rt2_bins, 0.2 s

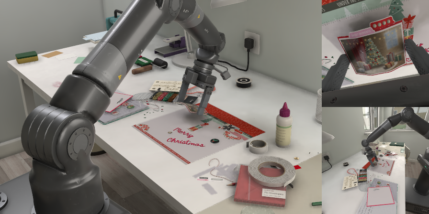R 643 200 47, -42 6 -91, -16 -99 0, 98. Camera -360 -784 702, 60 68 -42, 73 -68 -5

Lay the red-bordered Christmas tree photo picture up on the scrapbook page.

0 121 133 119 128 129 128 28
